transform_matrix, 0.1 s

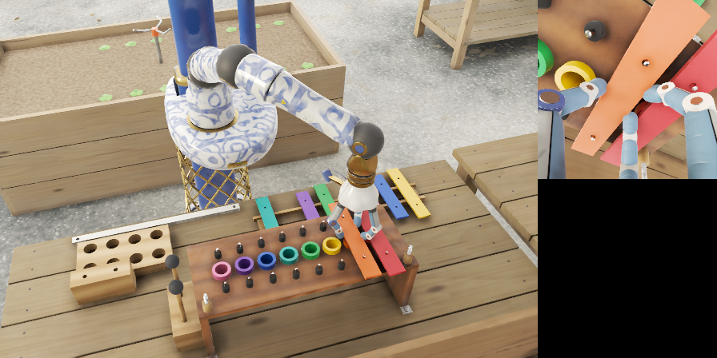R 614 239 191, 7 -3 -100, 0 100 -3, 40, tips 0 -33 147, 20 16 144, -20 16 144. Base. Camera 1298 -126 1040, -72 17 -67, 26 97 -3
matrix: -0.998 -0.005 0.067 0.614 -0.007 1.000 -0.029 0.239 -0.066 -0.029 -0.997 0.191; gripper: 0.040; thumb: 0.000 -0.033 0.147; index: 0.020 0.016 0.144; middle: -0.020 0.016 0.144
base: 0.000 0.000 0.000

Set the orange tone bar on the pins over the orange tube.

matrix: -0.998 -0.004 0.068 0.615 -0.006 1.000 -0.031 0.239 -0.068 -0.031 -0.997 0.190; gripper: 0.025; thumb: 0.000 -0.031 0.146; index: 0.019 0.014 0.144; middle: -0.018 0.014 0.144
